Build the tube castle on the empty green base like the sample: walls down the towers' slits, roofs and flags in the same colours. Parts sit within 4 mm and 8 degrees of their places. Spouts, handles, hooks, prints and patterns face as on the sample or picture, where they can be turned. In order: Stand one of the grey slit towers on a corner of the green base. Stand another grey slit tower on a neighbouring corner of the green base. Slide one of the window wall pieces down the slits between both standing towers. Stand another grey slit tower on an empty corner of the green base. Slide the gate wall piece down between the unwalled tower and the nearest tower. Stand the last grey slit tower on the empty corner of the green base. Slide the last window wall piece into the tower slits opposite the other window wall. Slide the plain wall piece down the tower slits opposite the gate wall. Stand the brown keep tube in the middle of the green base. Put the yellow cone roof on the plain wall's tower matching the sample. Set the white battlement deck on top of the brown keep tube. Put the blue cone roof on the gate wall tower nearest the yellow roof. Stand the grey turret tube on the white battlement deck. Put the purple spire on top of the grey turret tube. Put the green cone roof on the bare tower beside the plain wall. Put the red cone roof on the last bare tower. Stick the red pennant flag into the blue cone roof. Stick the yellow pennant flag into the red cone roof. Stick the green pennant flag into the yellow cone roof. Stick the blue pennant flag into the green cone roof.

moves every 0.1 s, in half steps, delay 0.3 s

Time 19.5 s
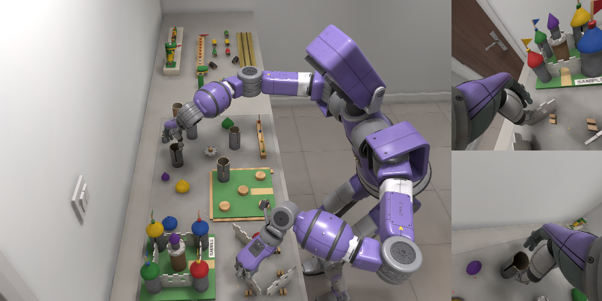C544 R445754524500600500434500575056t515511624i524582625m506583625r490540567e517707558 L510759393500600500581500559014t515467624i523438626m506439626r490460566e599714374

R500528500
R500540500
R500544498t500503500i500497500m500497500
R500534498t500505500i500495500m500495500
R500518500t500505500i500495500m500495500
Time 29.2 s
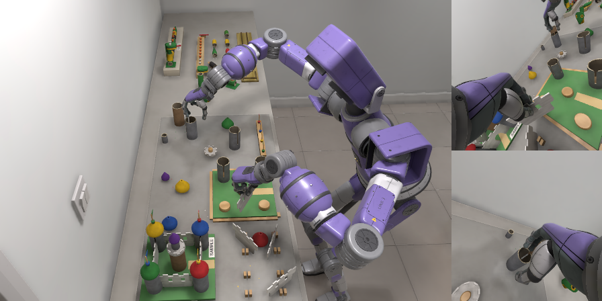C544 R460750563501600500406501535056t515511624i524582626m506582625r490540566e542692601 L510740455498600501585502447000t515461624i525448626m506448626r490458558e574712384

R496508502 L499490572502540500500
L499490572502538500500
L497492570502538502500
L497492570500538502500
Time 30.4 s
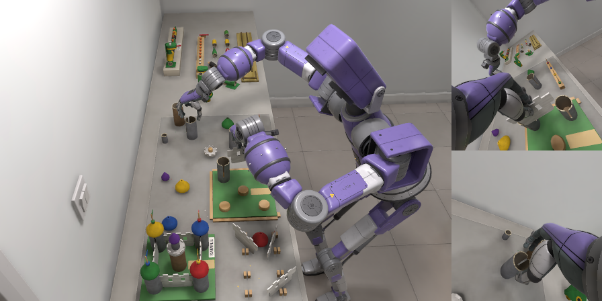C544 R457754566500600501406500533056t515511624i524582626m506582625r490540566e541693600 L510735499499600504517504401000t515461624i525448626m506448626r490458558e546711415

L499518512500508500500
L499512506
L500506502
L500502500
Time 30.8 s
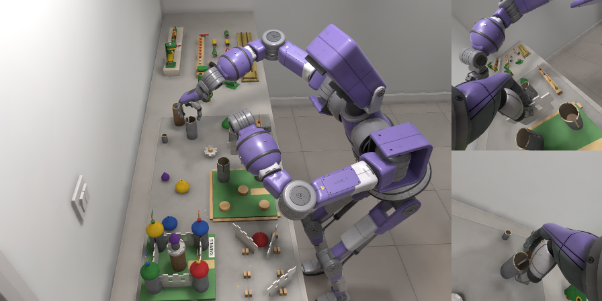C544 R457754566500600501406500533056t515511624i524582626m506582625r490540566e541693600 L509738507499600505502505400000t515461624i525448626m506448626r490458558e544714421

hold
hold
L500502498t502491497i498505498
L498510496502496502500
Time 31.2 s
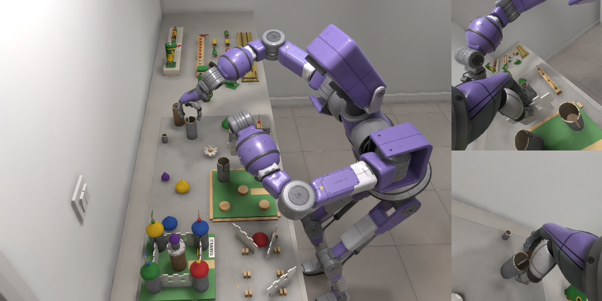C544 R457754566500600500406500533056t515511624i524582626m506582625r490540566e541693601 L509740507499600505501505400000t515461624i525448626m506448626r490458558e544714421

L499522494506494505500
L499532488
L501534484
L500530478
L500524478
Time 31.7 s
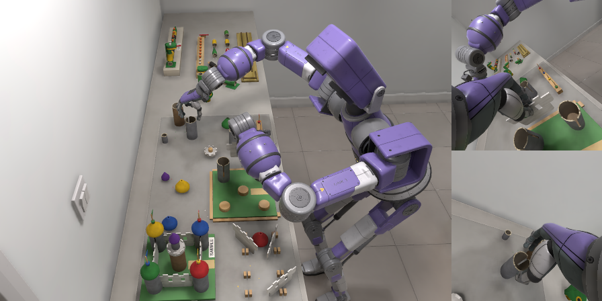C544 R457754566500600500406500533056t515511624i524582626m506582625r490540566e541693601 L509743507497600507504508400000t516461624i524448626m506448626r490458558e545718418

L500518482
L501512490
L500514498e502500496
L500518502
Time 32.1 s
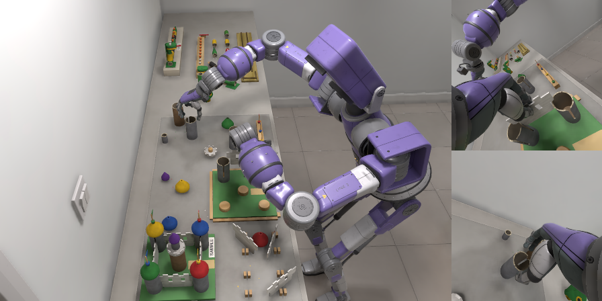C544 R457754566500600500406500533056t515511624i524582626m506582625r490540566e541693601 L509749502497600508504508400000t516461624i524448626m506448626r490458558e548721415

L500518502
L500516500
L500512500
hold
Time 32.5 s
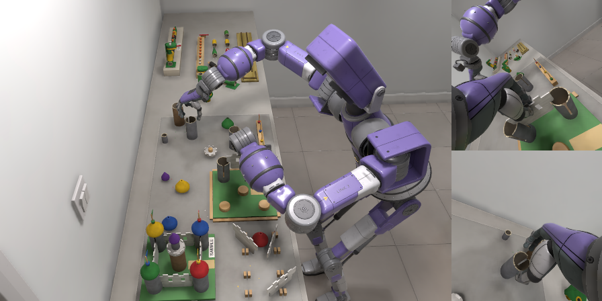C544 R457754566500600500406500533056t515511624i524582626m506582625r490540566e541693601 L509752502497600508504508400000t516461624i524448626m506448626r490458558e548722414

R500500500
hold
Lt501489497i498506498m500506497
L500506500t502484494i498508497m500508496
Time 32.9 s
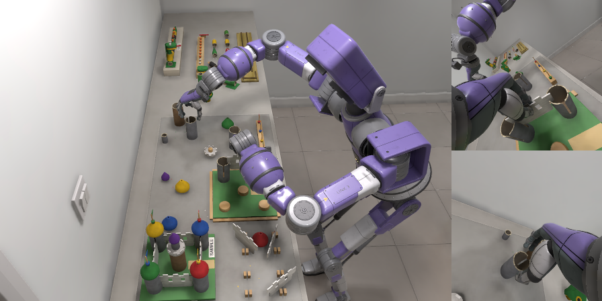C544 R457754566500600500406500533056t515511624i524582626m506582625r490540566e541693601 L509753502497600508504508400000t516461624i524448626m506448626r490458558e548723414

L502514500t502482494i498509497r500499499
L502522500m499509496
L502526500r500499499
L502526500i497510496m498509495
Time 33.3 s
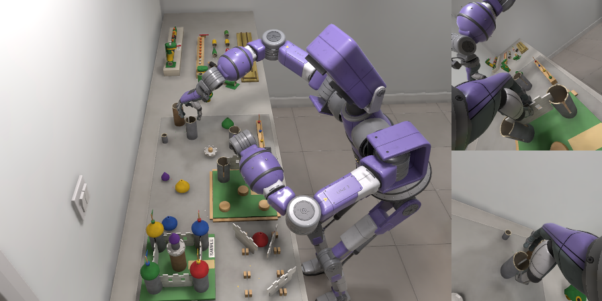C544 R457754566500600500406500533056t515511624i524582626m506582625r490540566e542693601 L509754502497600508504508400000t516461624i524448626m507448626r490458557e548723414

L500522500
L496518500
L492516499
L492520499500498500500
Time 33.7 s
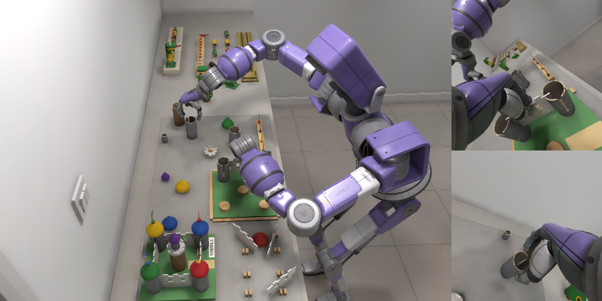C544 R457754566500600500406500533056t515511624i524582626m506582625r490540566e542693601 L510759502497600508504508400000t516461625i525448626m506448626r490457556e549726414

L494524499
L496526500
L498526500
L500518500
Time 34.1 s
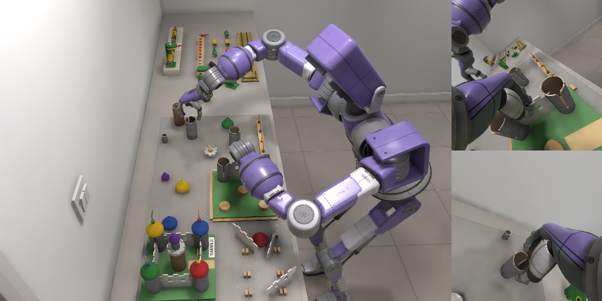C544 R457754566500600500406500533056t515511624i524582626m506582625r490540566e542693601 L508763502497600508505508400000t516461625i525448626m506448626r490457556e550728415

hold
L504502498
L508500499
L508498501
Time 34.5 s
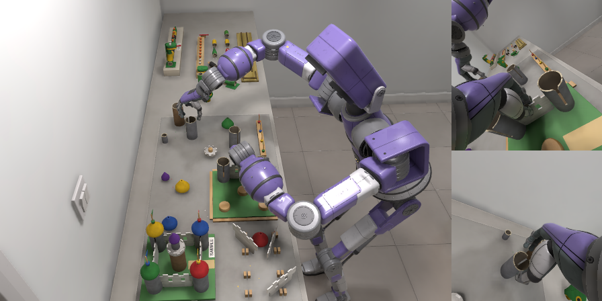C544 R457754566500600500406500533056t515511624i524582626m506582625r490540566e542693601 L508766502497600508505508400000t516461625i525448626m506448626r490457556e550730415

L508498501
hold
hold
hold
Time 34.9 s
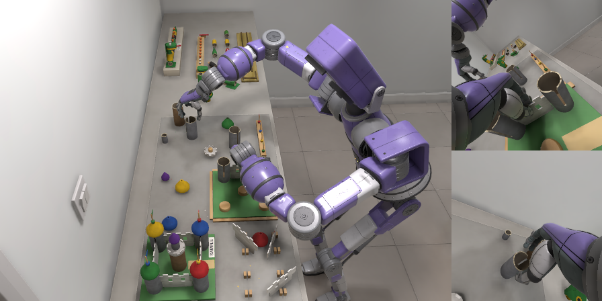C544 R457754566500600500406500533056t515511624i524582626m506582625r490540566e542693601 L509765502497600508505508400000t515461625i525449626m506448626r490457556e550730414

R500512500 Lt501491497i498505498m500504498
R500526500500498500500 Lt500499500i500501500m500501500
R502542500 Lt500501500i500499500m500499500
R502546500t500503500i500497500m500497500 Lt500501500i500499500m500498500
R500534500t500505500i500495500m500495500 Lt500502500i501495501
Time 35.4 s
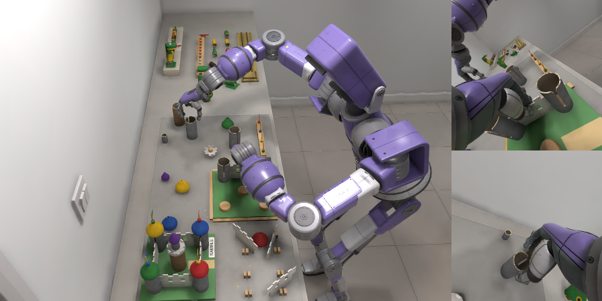C544 R457756566500600500406500533056t515511624i524582626m506582625r490540566e541694600 L510765502497600508505508400000t515461625i525448626m506447626r490457556e550730414

R500516500t500505500i500495500m500495500 Lt500502500i501495500m500497500
R500506500t500505500i500495500m500495500 Lt500507499i501487500m500493499r500502503
Rt500504500i500494500m500495500 Lt500505499i499491498r500501505
Rt500504500i500494500m500495500 Lt500502500i499493499r500501505
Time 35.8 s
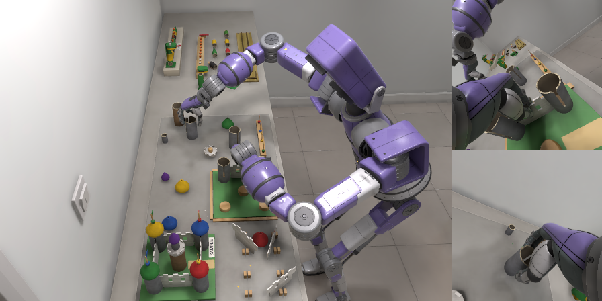C544 R457763566500600500405500532049t515515624i524578626m506579625r490540566e540696600 L510765502497600508505508400003t515464625i525447626m506445626r490457556e550730414

Rt500502500i500499500m500499500 Li499498499r500501505
Rt501509499i499497499m500497499r500500498 Lr500501504
Rt501516497i499494498m500495498r500500497 Li500501500r500501503
R500498500t501517497i499493498m500494498r500500497 L500498500r500501502
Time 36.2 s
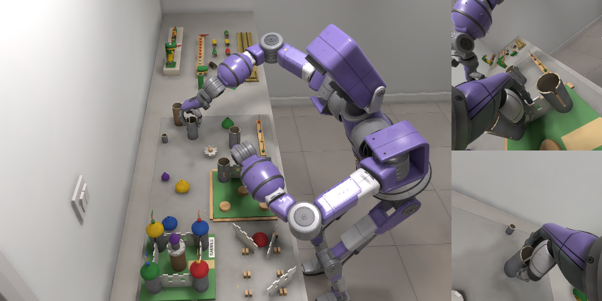C544 R457764566500600500405500532042t515516625i524573626m506574626r490540566e540696600 L510765502497600508505508400015t515469625i524438626m506439625r490458562e550730414

R505488492500502500500t501517497i499491499m500492498r500500497 L500488500
R514476481r500500497 L500476500
R528462460498506500500r500500497 L500458500e492472497
R542454442500508500500i499491498r500501497 L502446496
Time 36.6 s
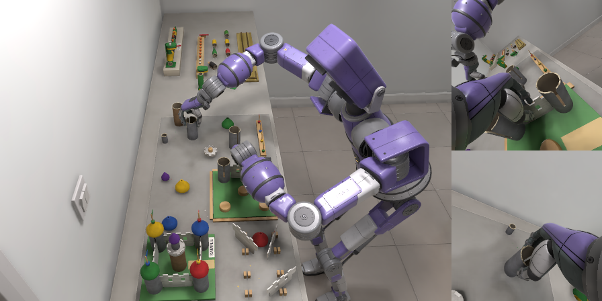C544 R457764566500600501405500533040t515519624i524574625m506574625r490540563e541696600 L510765502497600508505508400015t515468625i524438626m506439625r490460566e550729414

R553450425500510500500e491472485 L504442478500494500500
R560454417500512498500r500501497e484468476 L508450457498486500500
R563452411500512498500e481462470 L513460431498476498500
R563450411500512500500e476460460 L516470413498470498500
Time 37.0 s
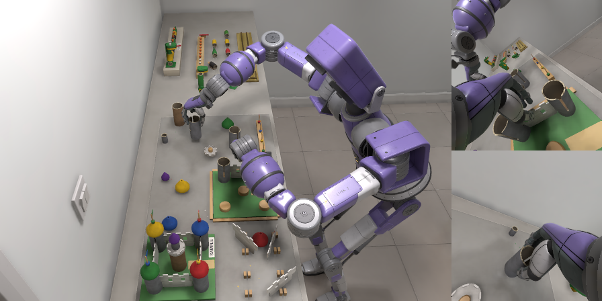C544 R463756557500600500407500537040t515518624i524573626m506574625r490541559e540692599 L510756502497600507505508400014t515468625i524439626m506439625r490460566e549724412

R565450412500512500500r500501499 L520478399498466498500
R565450412500512498500 L520480393498464500500
R564454414500512498500 L520484393498464498500
R565454412500512498500 L520484391498464498500
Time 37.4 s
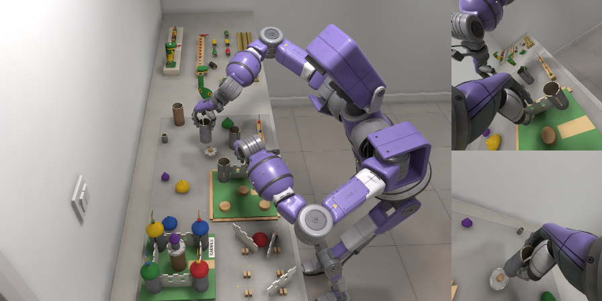C544 R476746539499600500411499545040t515518624i524573625m506574625r490542556e536685592 L513748487497600506523506403014t515468625i524439626m506439625r490460566e559719398

R565460410500512498500e473452419 L520484391498464498500e586476438
R565466408500512498500 L520484391498464498500
R567480406500514498500 L520482389498464498500
R567496406500514498500 L520484391498464496500
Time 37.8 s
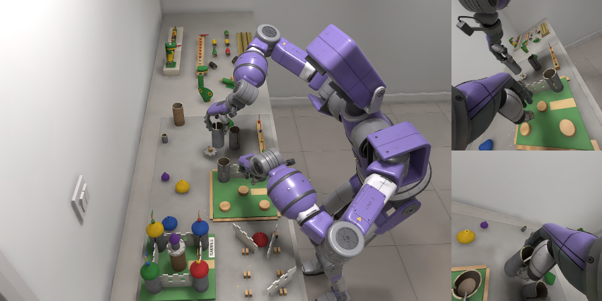C544 R489736521499600500415499552040t515518624i524573625m506574625r490543556e530676578 L517745464496600504547505412014t515468625i524439626m506439625r490460566e575716383

R565512408500512498500 L520484393498464496500
R567526410500512500500e484492388 L520482391498464498500
R565538412500512500500e497486383 L520482391498464498500
R565544412500512500500e507486378 L520482391498464498500
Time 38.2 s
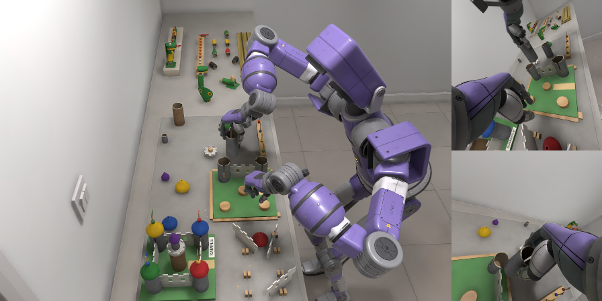C544 R503733502500600501420500560040t515518624i524573625m506574625r490543556e525671557 L521741442497600502568504427014t515468625i524439626m506439625r490460566e594712375

R563546411498512498500e509504382 L520482391498464496500
R562546415498512498500e510520388 L518486395498466498500
R555550423500510500500e507534402 L516498413500470498500
R546552436500508500500e498560419 L512512435500478498500
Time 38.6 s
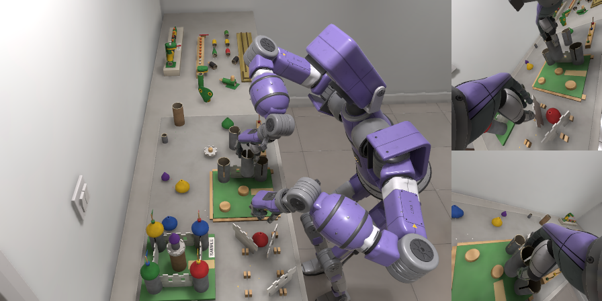C544 R516741483500600501426499567040t515518624i524573625m506574625r490543556e525669533 L525738419498600501585502447014t515468625i524439626m506439625r490460566e611708372

R530546459498506500500e488568453 L508518461498486498500
R514538479e486564477 L502518480
R505522492e489544493 L501512494
R502510498500500500500e492528499 L500506498500500500500
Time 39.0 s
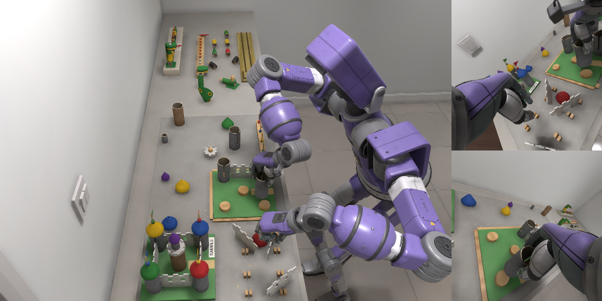C544 R527751468500600501431499572040t515518624i524573625m506574625r490543556e525680516 L528738403500600501593501464014t515468625i524439626m506439625r490460566e619706371

L500502500
hold
hold
hold
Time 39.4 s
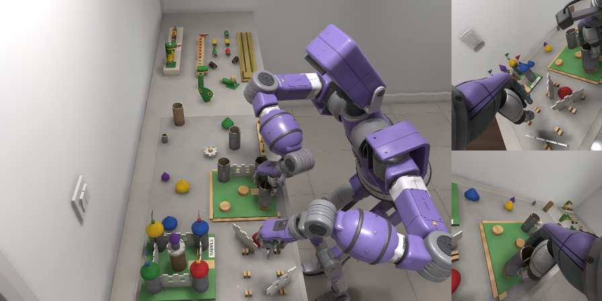C544 R528755467500600500431500573040t515518624i524573625m506574625r490543556e523687515 L528740401500600500594500466014t515468625i524439626m506439625r490460566e620706371

R498502500e498508500
R498504500e494518503
R498508500e494522501
R498514500e494526499
R500520500e494534499
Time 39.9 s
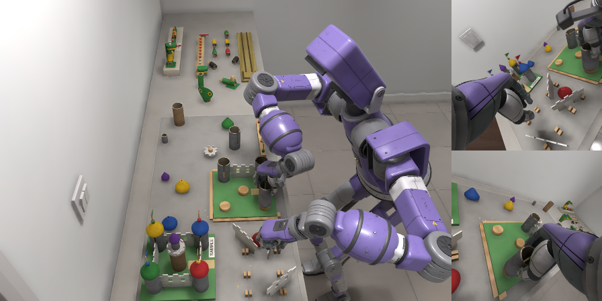C544 R528755467500600500431500573040t515518624i524573625m506574625r490543556e523688515 L528740401500600500594500465014t515468625i524439626m506439625r490460566e620706371

R500524500e494536499 L500500500
R500522500e496528500
R500522500e496526502
R500518500500500498500
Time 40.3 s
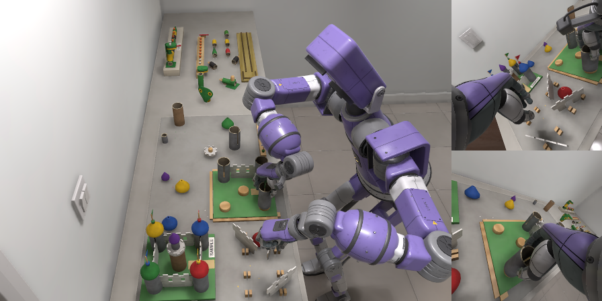C544 R528758467500600500431500573040t515518624i524573625m506574625r490543556e521694515 L528740401500600500594500465014t515468625i524439626m506439625r490460566e620706371

R500512500
hold
hold
R500500500
